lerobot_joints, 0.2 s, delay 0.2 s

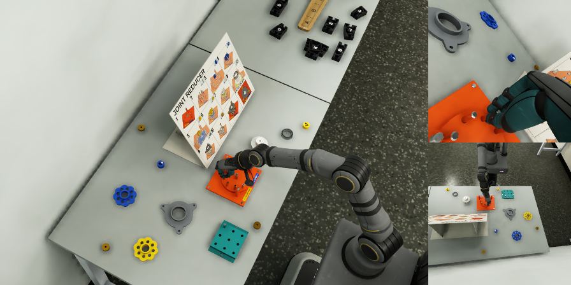R joints 22 36 16 91 12 19 -32, 605 -44 53, 0 0 -100, 98 18 0, 1, tips 13 32 104, 18 43 106, 3 46 106. Torso joints 534. Base. Camera 342 688 1598, 20 -47 -86, -89 -46 4
{"j1.pos": 21.6, "j2.pos": 36.5, "j3.pos": 15.6, "j4.pos": 90.9, "j5.pos": 11.7, "j6.pos": 19.3, "j7.pos": -31.8, "grip.pos": 1, "thumb_x.pos": 12.8, "thumb_y.pos": 31.5, "thumb_z.pos": 104.4, "index_x.pos": 18.3, "index_y.pos": 43.3, "index_z.pos": 105.8, "middle_x.pos": 3.3, "middle_y.pos": 46.3, "middle_z.pos": 105.5, "t1.pos": 534.3, "forward.pos": 0.0, "left.pos": 0.0, "turn_left.pos": 0.0}

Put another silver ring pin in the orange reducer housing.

{"j1.pos": 22.0, "j2.pos": 37.3, "j3.pos": 16.1, "j4.pos": 91.7, "j5.pos": 11.8, "j6.pos": 17.9, "j7.pos": -32.4, "grip.pos": 0, "thumb_x.pos": 12.9, "thumb_y.pos": 33.4, "thumb_z.pos": 103.8, "index_x.pos": 18.1, "index_y.pos": 41.9, "index_z.pos": 105.9, "middle_x.pos": 3.4, "middle_y.pos": 45.2, "middle_z.pos": 105.0, "t1.pos": 534.3, "forward.pos": -0.1, "left.pos": 0.1, "turn_left.pos": 0.0}
